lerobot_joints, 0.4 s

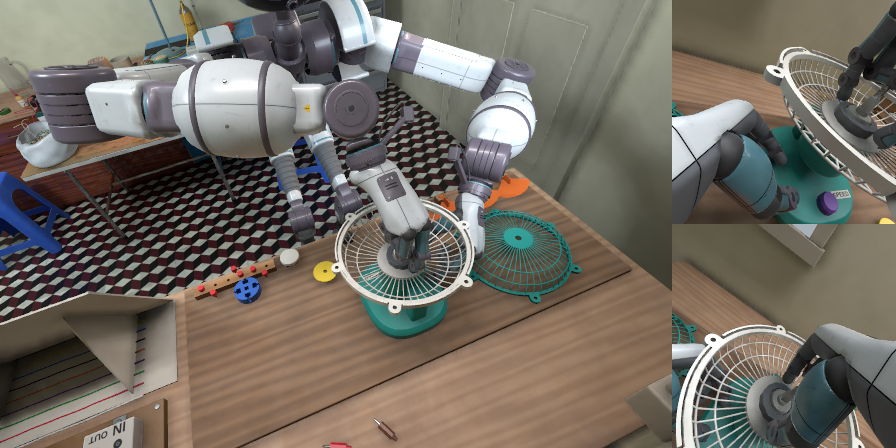R joints 149 30 -105 101 73 -69 73, 818 -2 974, 0 0 -100, 100 5 0, 35, tips 21 19 153, 23 95 155, 9 54 83. L joints 99 52 -64 107 76 -42 71, 792 67 859, -9 -80 -60, -99 1 15, 18, tips 21 -31 153, 23 -85 154, 9 -54 93. Torso joints 271. Base. Camera 1143 -180 1454, -67 14 -73, 35 93 -13
{"right_j1.pos": 149.4, "right_j2.pos": 29.9, "right_j3.pos": -105.5, "right_j4.pos": 100.8, "right_j5.pos": 73.2, "right_j6.pos": -69.1, "right_j7.pos": 72.7, "right_grip.pos": 30, "right_thumb_x.pos": 20.5, "right_thumb_y.pos": 19.2, "right_thumb_z.pos": 153.1, "right_index_x.pos": 22.9, "right_index_y.pos": 95.4, "right_index_z.pos": 154.6, "right_middle_x.pos": 8.9, "right_middle_y.pos": 53.9, "right_middle_z.pos": 83.2, "left_j1.pos": 98.6, "left_j2.pos": 52.4, "left_j3.pos": -64.4, "left_j4.pos": 107.0, "left_j5.pos": 76.3, "left_j6.pos": -41.8, "left_j7.pos": 71.3, "left_grip.pos": 15, "left_thumb_x.pos": 21.1, "left_thumb_y.pos": -31.0, "left_thumb_z.pos": 153.4, "left_index_x.pos": 22.5, "left_index_y.pos": -85.3, "left_index_z.pos": 154.3, "left_middle_x.pos": 8.8, "left_middle_y.pos": -54.2, "left_middle_z.pos": 93.2, "t1.pos": 271.0, "forward.pos": 0.0, "left.pos": 0.0, "turn_left.pos": 0.0}

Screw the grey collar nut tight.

{"right_j1.pos": 149.2, "right_j2.pos": 29.4, "right_j3.pos": -105.7, "right_j4.pos": 100.4, "right_j5.pos": 72.7, "right_j6.pos": -69.7, "right_j7.pos": 74.3, "right_grip.pos": 31, "right_thumb_x.pos": 21.6, "right_thumb_y.pos": 18.5, "right_thumb_z.pos": 153.1, "right_index_x.pos": 21.9, "right_index_y.pos": 97.3, "right_index_z.pos": 154.6, "right_middle_x.pos": 8.9, "right_middle_y.pos": 54.3, "right_middle_z.pos": 92.1, "left_j1.pos": 98.6, "left_j2.pos": 52.0, "left_j3.pos": -65.0, "left_j4.pos": 106.2, "left_j5.pos": 76.7, "left_j6.pos": -42.8, "left_j7.pos": 71.2, "left_grip.pos": 21, "left_thumb_x.pos": 21.2, "left_thumb_y.pos": -30.8, "left_thumb_z.pos": 153.4, "left_index_x.pos": 16.5, "left_index_y.pos": -98.2, "left_index_z.pos": 155.7, "left_middle_x.pos": 8.7, "left_middle_y.pos": -54.2, "left_middle_z.pos": 93.3, "t1.pos": 270.5, "forward.pos": 0.0, "left.pos": 0.1, "turn_left.pos": 0.0}
